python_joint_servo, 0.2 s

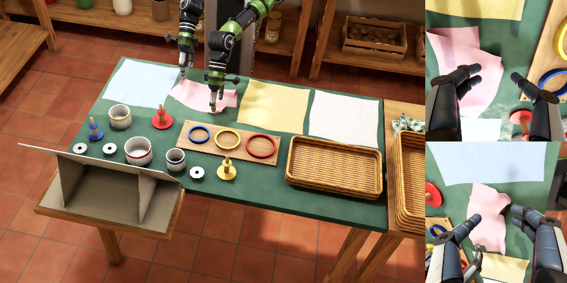R joints -34 -22 109 -37 -47 -130, 391 -89 87, 20 0 -98, -98 0 -20, 51, tips 0 -35 146, 12 33 146, -12 33 146. L joints -24 2 84 -21 -50 -147, 511 61 51, 2 1 -100, 100 0 2, 50, tips 0 34 145, 12 -33 146, -12 -33 146. Torso joints 816. Base. Camera 1642 294 1187, -63 -13 -76, -23 97 1
right.servo_j([-0.594, -0.382, 1.904, -0.641, -0.824, -2.275])
right.gripper.move(0.051)
right.move_thumb(0.000, -0.035, 0.146)
right.move_index(0.012, 0.033, 0.146)
right.move_middle(-0.012, 0.033, 0.146)
left.servo_j([-0.426, 0.034, 1.468, -0.368, -0.866, -2.571])
left.gripper.move(0.050)
left.move_thumb(0.000, 0.034, 0.145)
left.move_index(0.012, -0.033, 0.146)
left.move_middle(-0.012, -0.033, 0.146)
torso.move(0.816)
base.move(0.000, 0.000, 0.000)

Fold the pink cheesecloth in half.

right.move_index(0.012, 0.034, 0.147)
right.move_middle(-0.012, 0.034, 0.146)
left.servo_j([-0.421, 0.070, 1.384, -0.368, -0.827, -2.560])
left.gripper.move(0.051)
left.move_index(0.012, -0.034, 0.147)
